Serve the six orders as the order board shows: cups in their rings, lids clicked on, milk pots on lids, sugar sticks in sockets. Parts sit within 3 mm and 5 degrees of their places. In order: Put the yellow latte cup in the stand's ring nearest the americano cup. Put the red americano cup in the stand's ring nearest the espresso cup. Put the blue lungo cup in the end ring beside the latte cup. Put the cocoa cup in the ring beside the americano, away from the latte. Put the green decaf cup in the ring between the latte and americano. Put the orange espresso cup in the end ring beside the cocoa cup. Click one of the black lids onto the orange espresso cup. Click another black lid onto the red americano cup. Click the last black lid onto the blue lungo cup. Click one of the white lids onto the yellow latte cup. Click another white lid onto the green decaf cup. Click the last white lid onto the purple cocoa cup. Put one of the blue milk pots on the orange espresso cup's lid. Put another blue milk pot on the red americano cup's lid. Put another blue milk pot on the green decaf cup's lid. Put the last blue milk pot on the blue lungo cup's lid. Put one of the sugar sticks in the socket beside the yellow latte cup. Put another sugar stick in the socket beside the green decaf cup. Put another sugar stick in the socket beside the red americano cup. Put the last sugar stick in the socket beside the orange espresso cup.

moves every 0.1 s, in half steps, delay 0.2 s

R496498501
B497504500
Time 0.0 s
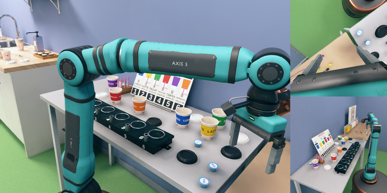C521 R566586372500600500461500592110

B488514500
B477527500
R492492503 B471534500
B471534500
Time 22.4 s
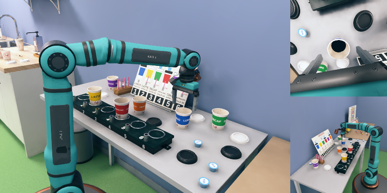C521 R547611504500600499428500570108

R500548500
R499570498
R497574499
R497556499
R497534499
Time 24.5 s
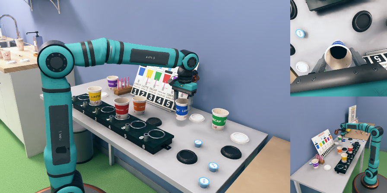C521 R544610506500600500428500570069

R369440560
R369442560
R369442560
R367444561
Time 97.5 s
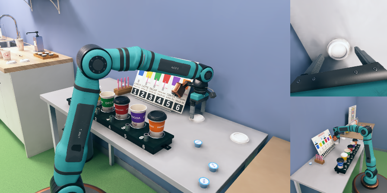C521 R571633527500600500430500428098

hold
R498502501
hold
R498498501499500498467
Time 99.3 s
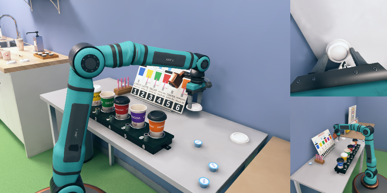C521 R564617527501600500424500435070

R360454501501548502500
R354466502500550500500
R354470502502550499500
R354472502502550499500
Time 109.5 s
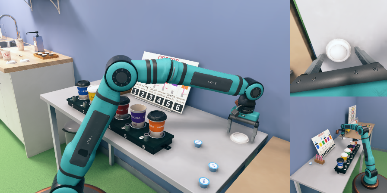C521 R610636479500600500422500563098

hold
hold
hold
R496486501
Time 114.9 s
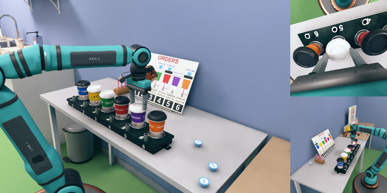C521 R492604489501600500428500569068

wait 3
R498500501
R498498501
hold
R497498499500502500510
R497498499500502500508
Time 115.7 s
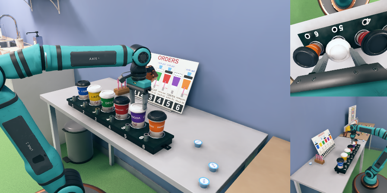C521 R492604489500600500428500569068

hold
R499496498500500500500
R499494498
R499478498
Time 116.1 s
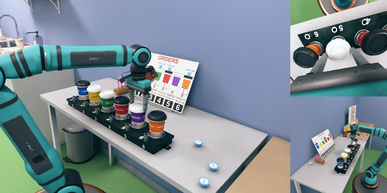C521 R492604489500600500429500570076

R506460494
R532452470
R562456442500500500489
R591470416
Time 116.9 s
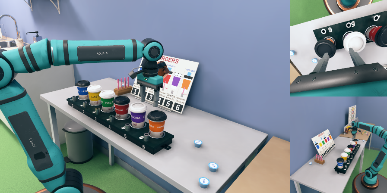C521 R506596477500600501428499570065

R616502390
R614516391
R611532394
R605554401
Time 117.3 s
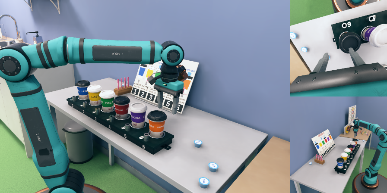C521 R524596460500600501428499570065

R601570404
R598580407
R596586408
R597588410
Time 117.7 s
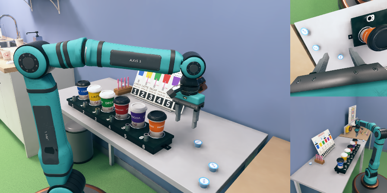C521 R541604445500600501428499570065

R594586413
R585580423
R570572434
R544558457
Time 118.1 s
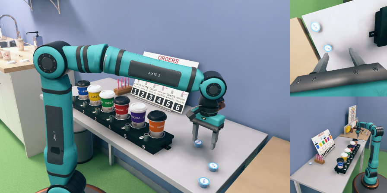C521 R556618431500600501428499570065

R522544477
R506526494
hold
R498504501
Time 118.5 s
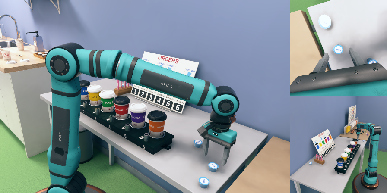C521 R564627424500600500428499570065

hold
hold
R498498501
hold
hold
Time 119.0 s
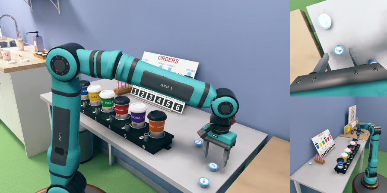C521 R564629424500600500428500570065

R499498503
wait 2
R499514503
R499530503
R499540503
R499540503
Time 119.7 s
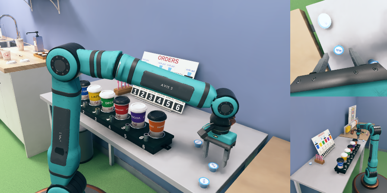C521 R564629424500600500428500570065

R496528501
R496518501
R498508501
R498502501
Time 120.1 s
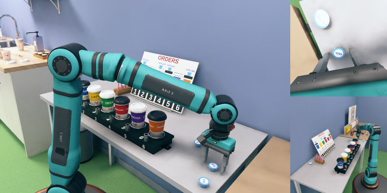C521 R564636424500600500428500570065

hold
R498498501500500500469
hold
hold
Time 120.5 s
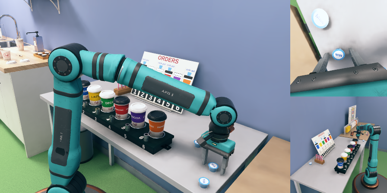C521 R564637424500600500428500570065

hold
R498496501499500498496
hold
R496494501
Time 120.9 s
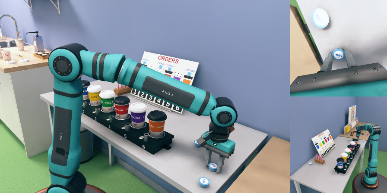C521 R564637424500600500428500570036

R496478501500500500500
R494456502
R488424509
R475402520
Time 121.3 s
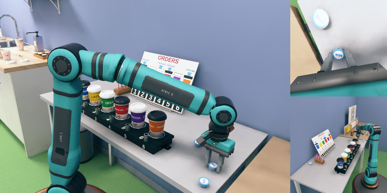C521 R564636424500600500428500570036

R453398540
R433404560
R416414573
R409420577
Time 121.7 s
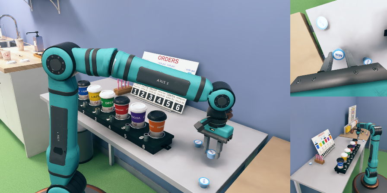C521 R560622427500600500428500570036

R408422580
R406422581
R406422581
R406424581
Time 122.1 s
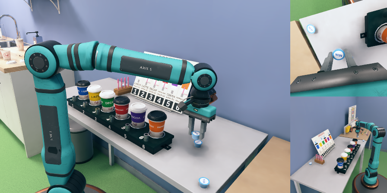C521 R547610440500600500428501570036

R406426581
R403432584
R400448587
R398468588
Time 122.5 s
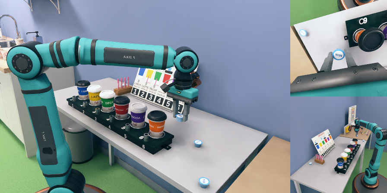C521 R532598452501600500428501570036

R407494578
R423512564
R449524542
R474528522
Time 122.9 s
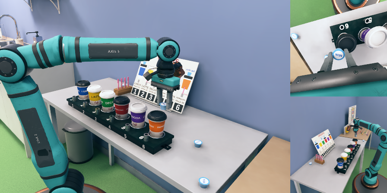C521 R517593465501600499428501570036

R490522508
hold
R498504501
hold
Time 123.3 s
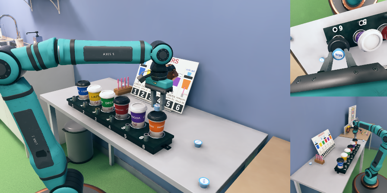C521 R513597469500600500428500570036

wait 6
R499508498
R499516498
R499522498
R497520499
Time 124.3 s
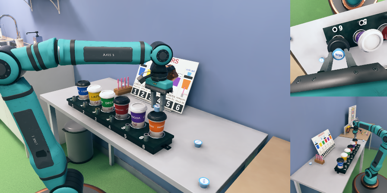C521 R513598469500600500428500570036

R497516499
R497510499
hold
R498502501
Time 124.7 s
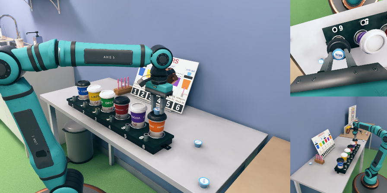C521 R513601469500600500428500570036

hold
hold
hold
R499498498500500500520
hold
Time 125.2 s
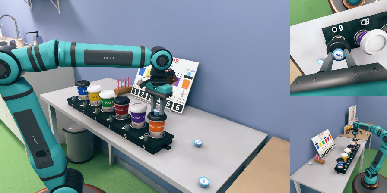C521 R513602469500600500428500570036

hold
hold
R497488499
R497468499
R505450485
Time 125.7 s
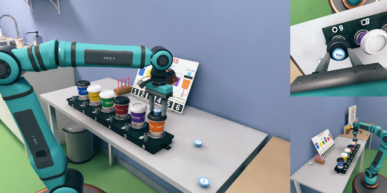C521 R513602469500600500428500570056

R521438458
R540448428500500500509
R556470401
R561502387
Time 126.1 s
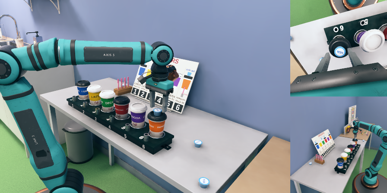C521 R514597467500600500428500570056

R564532381
R564554381
R562566384
R563570386
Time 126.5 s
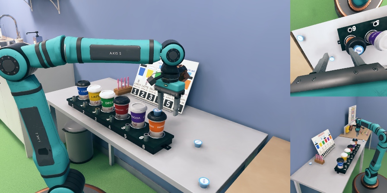C521 R523595452500600501428499570065

R563572386
R561572387
R561574387
R561574387
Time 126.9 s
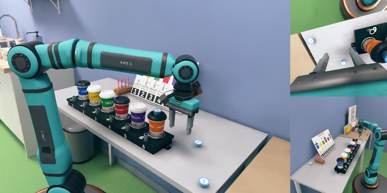C521 R533605434500600501428499570065

R562572388
R558568396
R548564410
R536556434
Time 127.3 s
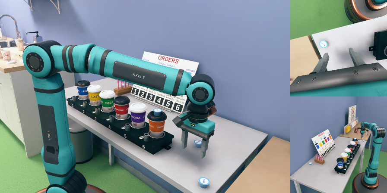C521 R543617416500600501428499570065

R520546461
R508532482
R501518496
hold
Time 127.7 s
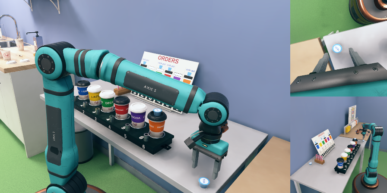C521 R550626404500600501428499570065

hold
hold
hold
R498498501
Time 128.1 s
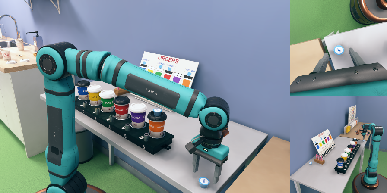C521 R550629403500600500428500570065

R498500501
R498514501
R498530501
R496540501
R498540501
R498530501
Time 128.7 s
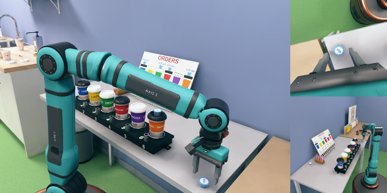C521 R550631403500600500428500570065

R498518501
R498508501
hold
hold
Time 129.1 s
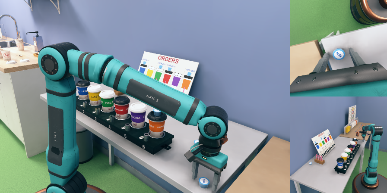C521 R550636403500600500428500570065

R496498501500500500469
hold
hold
hold
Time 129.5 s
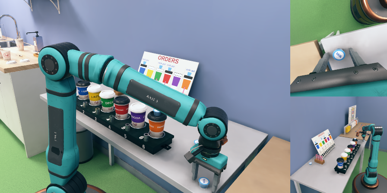C521 R550637403500600500428500570063

R498494501500500500496
R498476501
R497452503
R488422515
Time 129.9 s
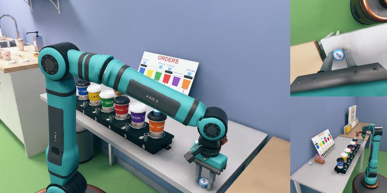C521 R550637403500600500428500570036

R474400533
R455398559
R436408583
R425420597
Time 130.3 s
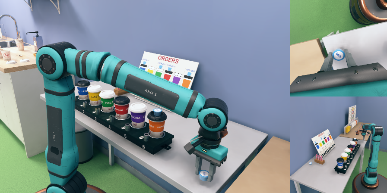C521 R549628405500600500428500570036

R418426604
R417428606
R417428606
R418428608
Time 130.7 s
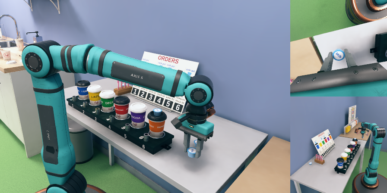C521 R539614418500600499428500570036

R417428606
R417428606
R417430606
R416432609
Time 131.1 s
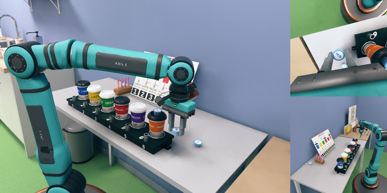C521 R527603435500600499428501570036

R416436609
R413452612
R412468615
R409488618
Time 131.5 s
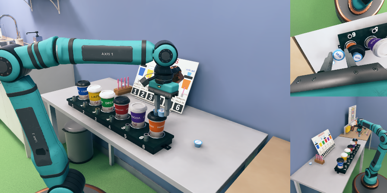C521 R514593452500600499428501570036

R409498620
R407506621
R409508620
R407510621
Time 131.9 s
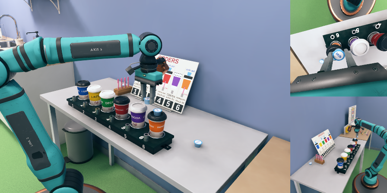C521 R500589470500600499428501570036

R407510621
R407510621
R410512617
R420520603
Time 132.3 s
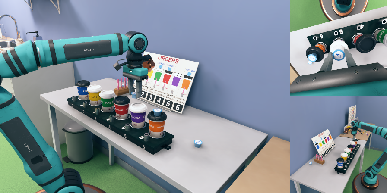C521 R486591489500600499428501570036

R435528585
R456532556
R477532530
R491524512
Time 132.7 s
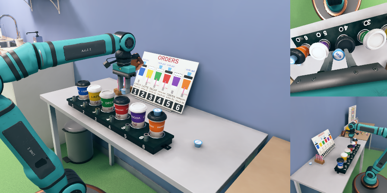C521 R474593506500600499428501570036

hold
hold
R498500501
hold
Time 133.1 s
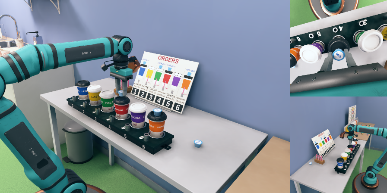C521 R471598509500600500428500570036

hold
R498508501
R497516499
R497522499
R497522499
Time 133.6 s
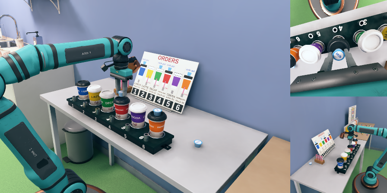C521 R471598509500600500428500570036

R500516500
R500512500
hold
hold
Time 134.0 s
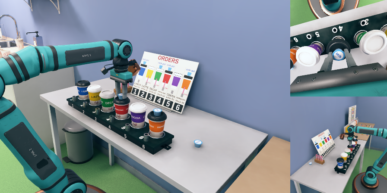C521 R471602509500600500428500570036

R497500499
hold
hold
R497498499500500500520
hold
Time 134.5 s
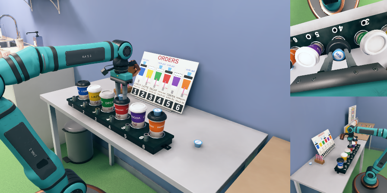C521 R471603509500600500428500570036

hold
hold
R500488500
R500468500
R514448493
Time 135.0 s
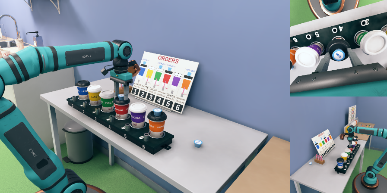C521 R471603509500600500428500570056

R541438477
R574446458500500500509
R601466444
R619488436
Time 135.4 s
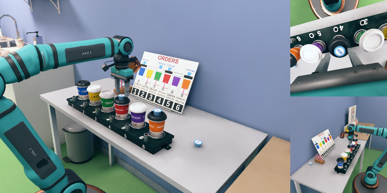C521 R473597508500600500428500570056

R628502430499500498500
R631510427
R631512427
R631514427
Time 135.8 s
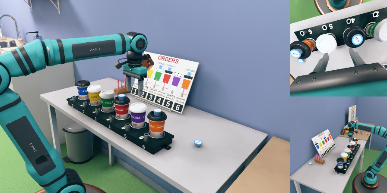C521 R490593500499600501428499570065

R631516427
R631518427
R630522425
R627534429
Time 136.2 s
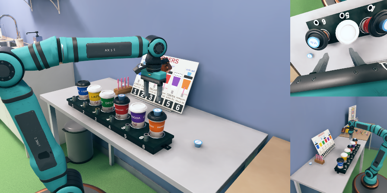C521 R510595489499600501428499570065

R620550433
R614568438
R606584440
R601594444
